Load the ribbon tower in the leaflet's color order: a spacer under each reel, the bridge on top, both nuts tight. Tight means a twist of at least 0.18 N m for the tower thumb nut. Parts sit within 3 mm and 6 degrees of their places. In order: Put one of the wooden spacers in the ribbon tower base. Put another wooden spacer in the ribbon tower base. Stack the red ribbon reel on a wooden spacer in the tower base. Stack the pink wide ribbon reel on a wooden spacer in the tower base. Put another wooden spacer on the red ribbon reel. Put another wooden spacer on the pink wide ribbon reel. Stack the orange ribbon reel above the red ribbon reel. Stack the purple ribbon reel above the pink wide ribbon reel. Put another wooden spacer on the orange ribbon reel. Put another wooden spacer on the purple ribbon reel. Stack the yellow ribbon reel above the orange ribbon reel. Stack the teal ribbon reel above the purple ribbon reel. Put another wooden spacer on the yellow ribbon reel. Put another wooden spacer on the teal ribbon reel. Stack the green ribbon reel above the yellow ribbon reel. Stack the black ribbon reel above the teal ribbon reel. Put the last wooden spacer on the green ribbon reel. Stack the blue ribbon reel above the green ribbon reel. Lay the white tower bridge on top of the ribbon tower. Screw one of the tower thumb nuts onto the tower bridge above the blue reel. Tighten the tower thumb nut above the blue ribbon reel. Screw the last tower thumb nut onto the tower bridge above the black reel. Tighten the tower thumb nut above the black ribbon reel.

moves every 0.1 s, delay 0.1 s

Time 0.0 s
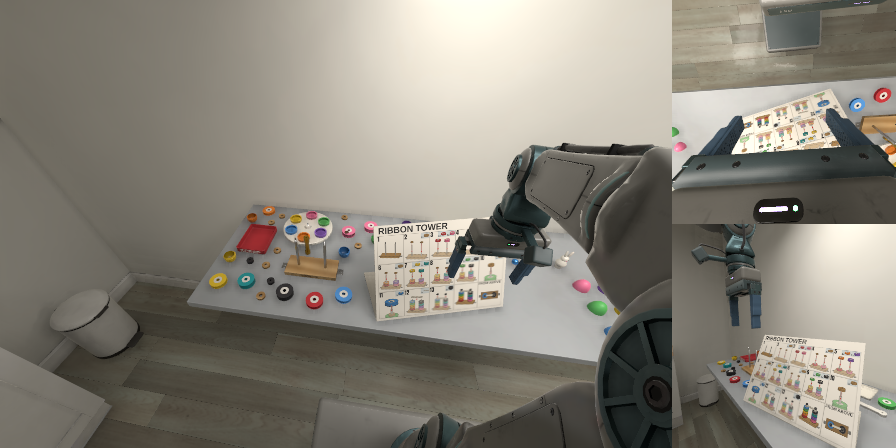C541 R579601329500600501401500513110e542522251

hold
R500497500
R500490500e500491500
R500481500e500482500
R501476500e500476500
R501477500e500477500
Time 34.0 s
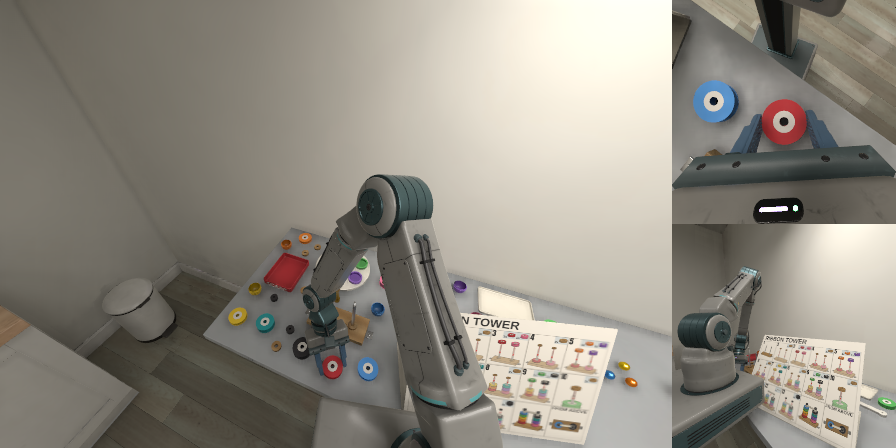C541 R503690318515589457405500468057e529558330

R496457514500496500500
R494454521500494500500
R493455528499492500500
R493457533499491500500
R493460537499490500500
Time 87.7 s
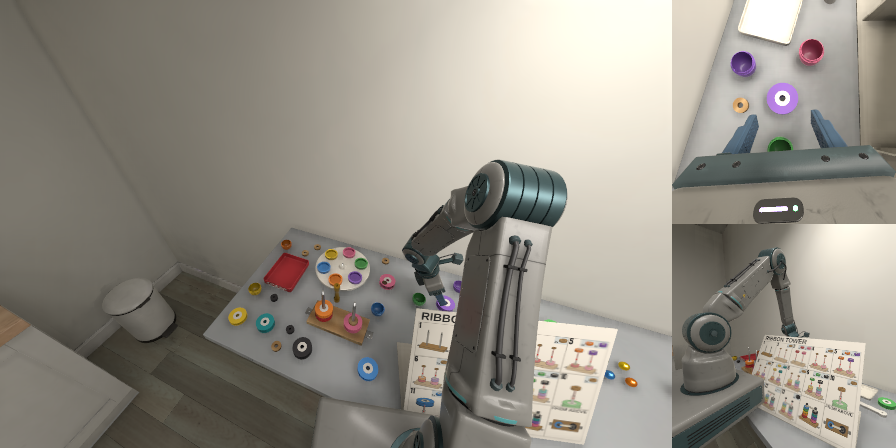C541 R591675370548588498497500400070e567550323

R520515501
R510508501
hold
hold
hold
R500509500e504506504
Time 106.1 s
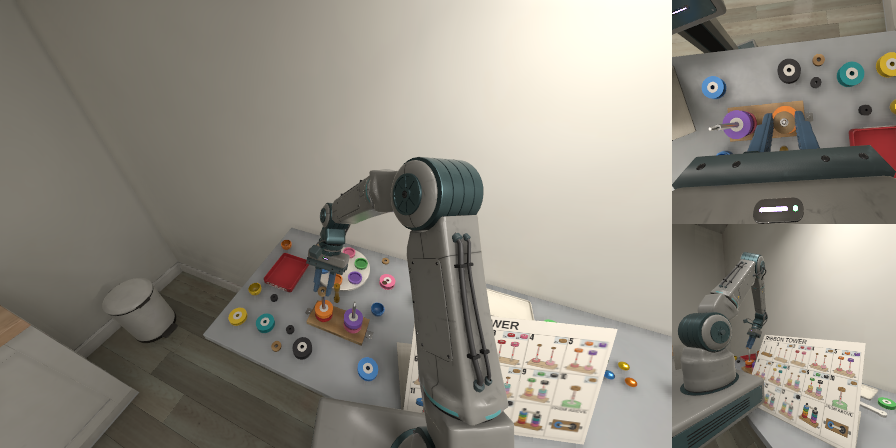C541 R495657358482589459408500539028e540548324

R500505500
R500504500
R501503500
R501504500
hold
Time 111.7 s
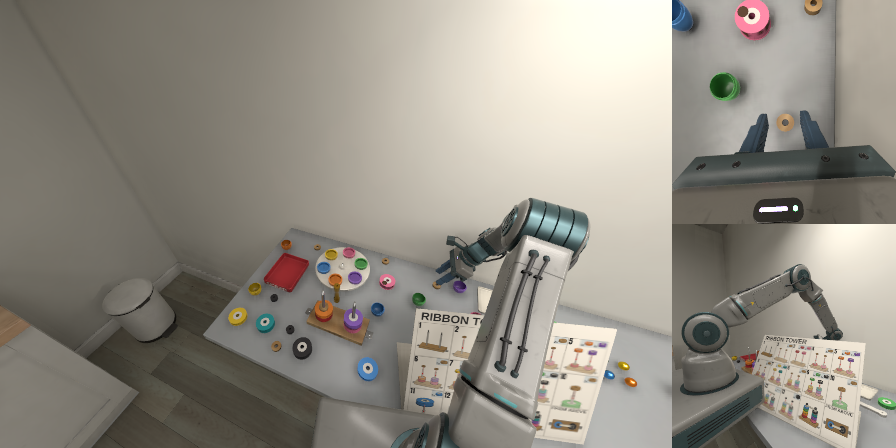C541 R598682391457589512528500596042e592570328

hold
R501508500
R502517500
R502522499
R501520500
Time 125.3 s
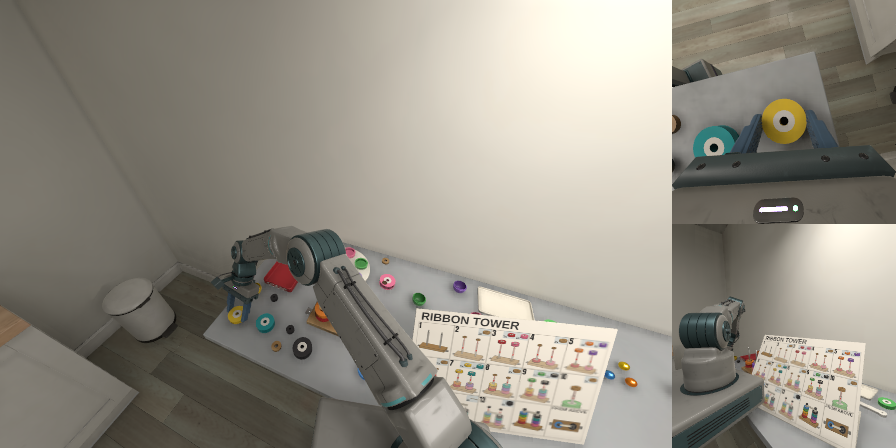C541 R424689358477589461414500551057e496591334

R544466500500483500500
R548465500500481500500
R551466500500480500500
R552467500499479499500
R552469500499479499500
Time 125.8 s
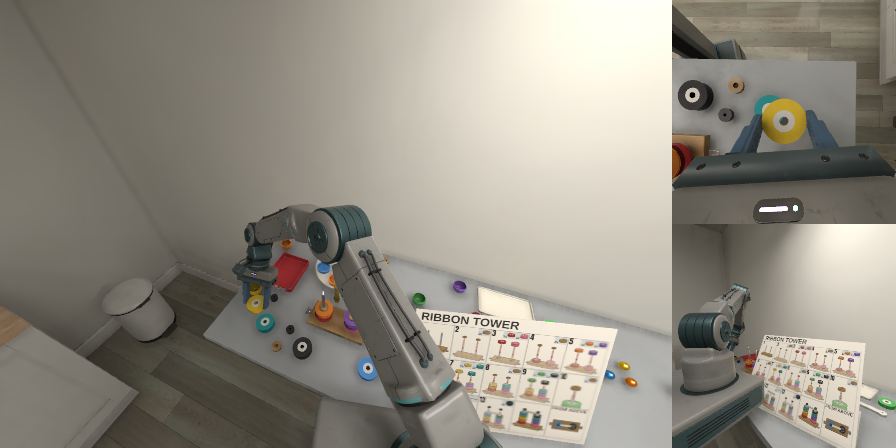C541 R445673358488589457403499524057e508574334

R551470500499479499500
R552471500499479500500
R552472500500479500500
R552475500500480500500e527477491
R551478500500480499500
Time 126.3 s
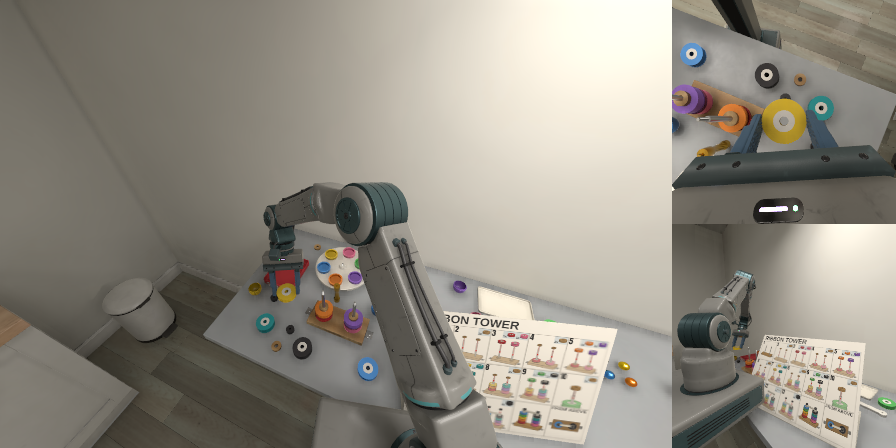C541 R468659358503589455400499492057e520561330

R551482501499479500500
R545488500499482500500
R534498500500487500500
R520504500500492499500
R509507500500495499500
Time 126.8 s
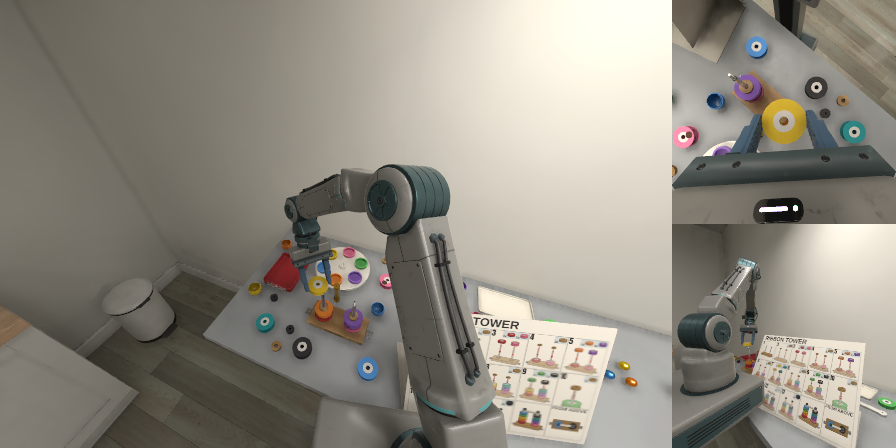C541 R492650358517589458408499460057e531552325

R503506500
R501504500
hold
R500500500
hold
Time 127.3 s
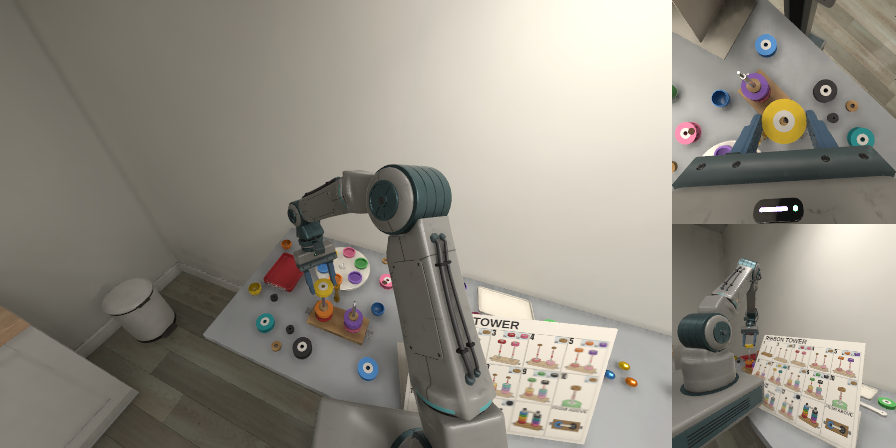C541 R496653358521589460411500454057e531552326

hold
R499502499
R498504498
R498505498
R499505500
R500505500
R501505500
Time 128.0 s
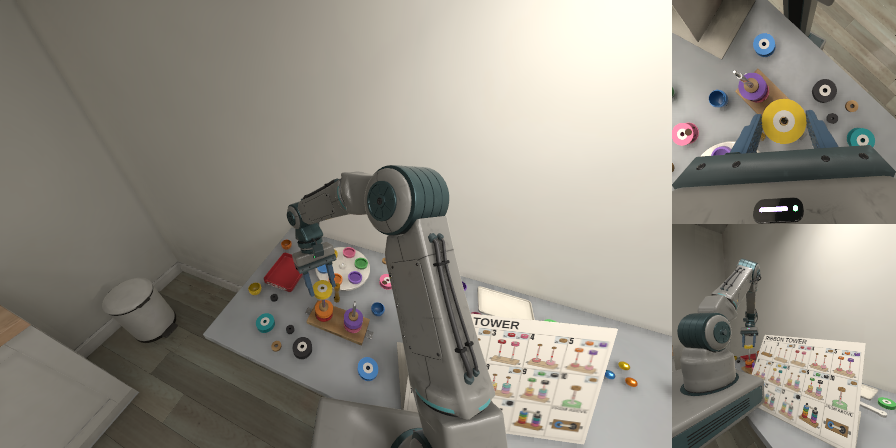C541 R495654358521589460411500454057e531553326

R500505500
R500505500
R500505500
R501505500
R500504500
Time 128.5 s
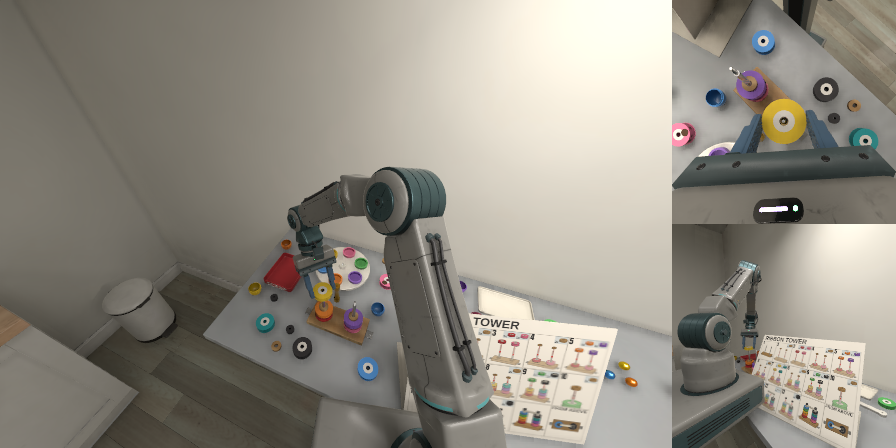C541 R495657358521589460411500455057e531554327

R500504500
R500504500
R501504500
hold
hold
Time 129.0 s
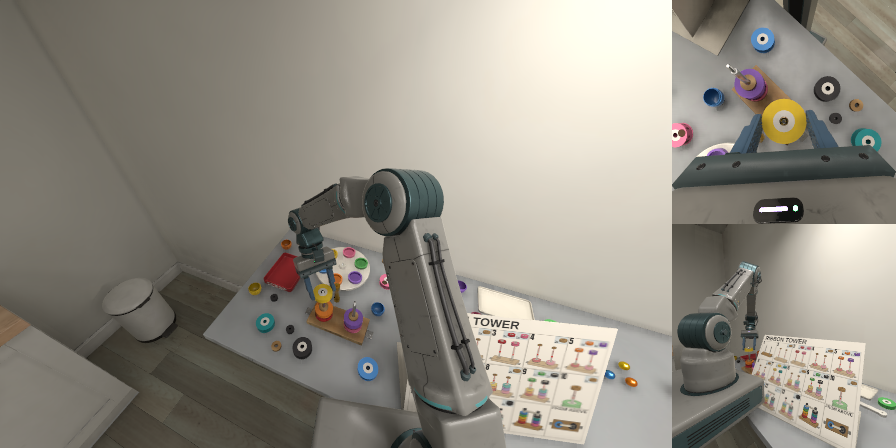C541 R495659358521589460411500455057e530555328

hold
R500506500
R500513500
R500522500
R500525500
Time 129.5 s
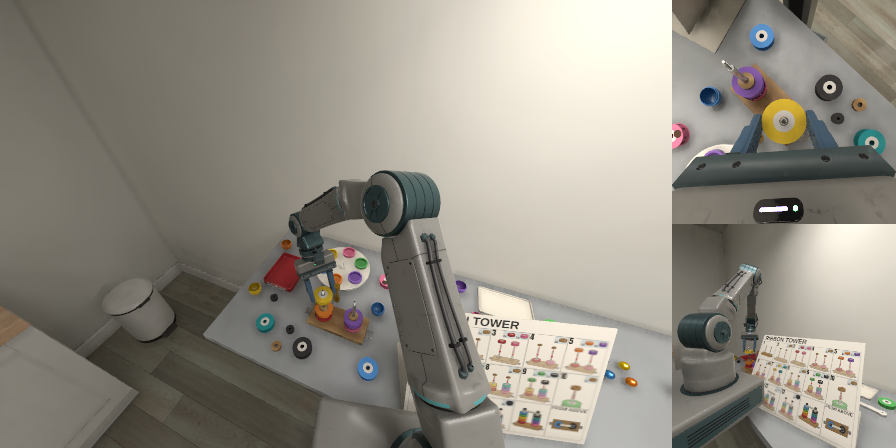C541 R496663358521589460411500455057e530556329

R500526499
R500523500
R500517500
R500511500
R500505500
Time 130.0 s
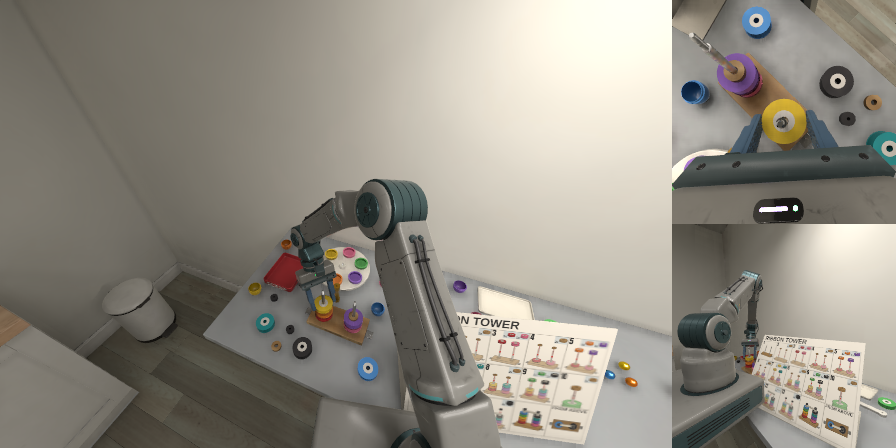C541 R495674358521589460411500455057e528563334

hold
hold
R500500500500500500514
R500500500500500500513
hold
hold
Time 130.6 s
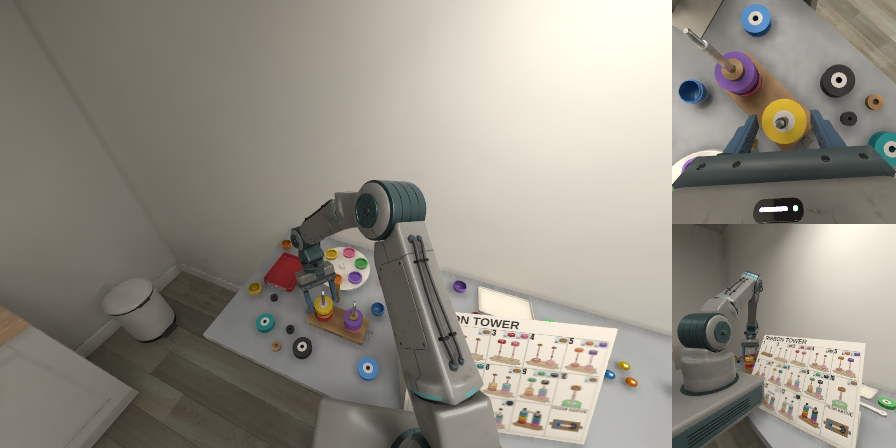C541 R495675358521589460411500455070e528563334

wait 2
R500496500
R500488500
R494482502
R484481507
R469485511
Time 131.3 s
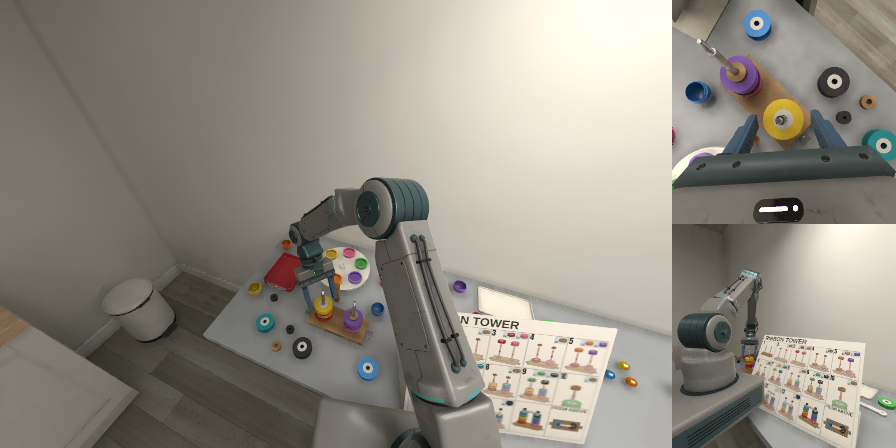C541 R494670359521589460411500455070e528561333

R456491511500499500500
R448499506500498500500
R445509499500498500500
R446517493500498500500
R449523489e468531503
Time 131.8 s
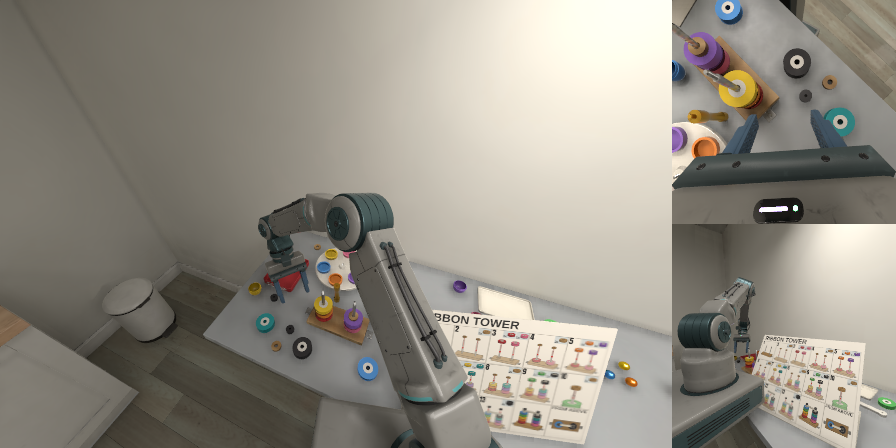C541 R470669361522589460412500453070e515569334

R454525485
R459526483
R468521484
R479514487
R490507492
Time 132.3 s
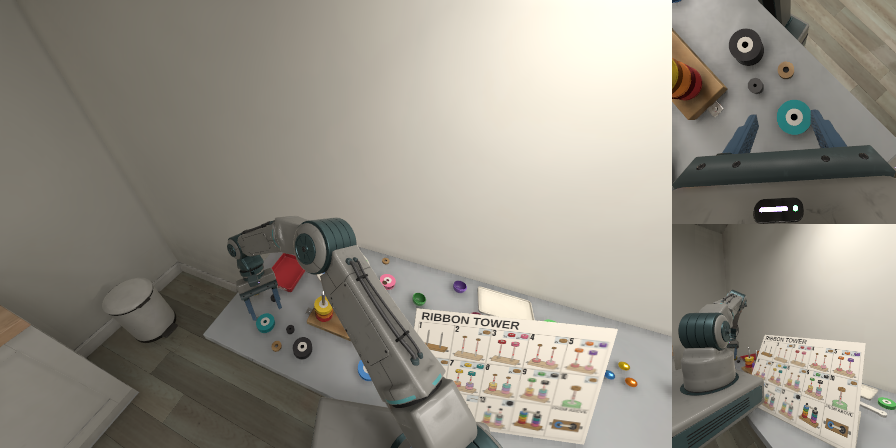C541 R451680354522589460412500452070e500584334

R496502496
hold
hold
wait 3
R500509499
R500517498
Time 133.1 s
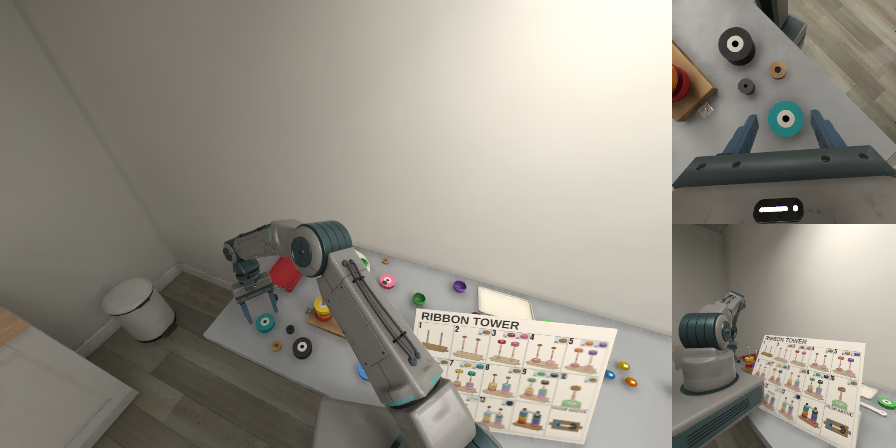C541 R448682352522589460412500452070e498585333

R499523498
R499520499
R500516500
R500511500
R500506500
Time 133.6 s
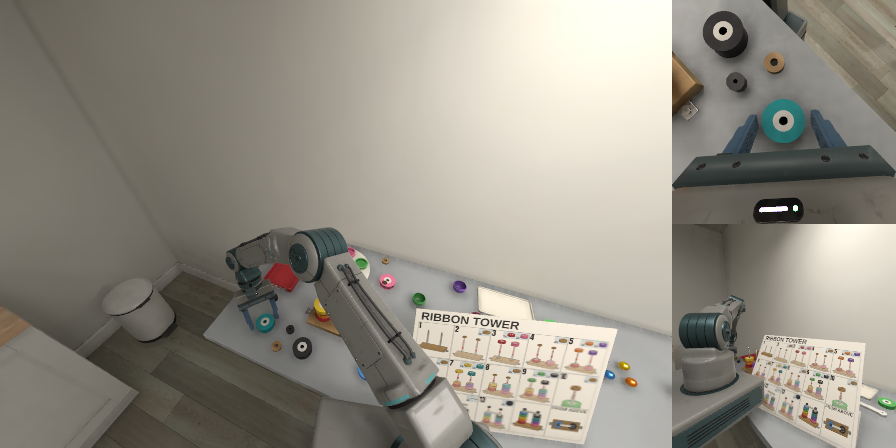C541 R448691352522589460412500452070e496591334

hold
hold
hold
R500500500500500500460
R500500500500500500460
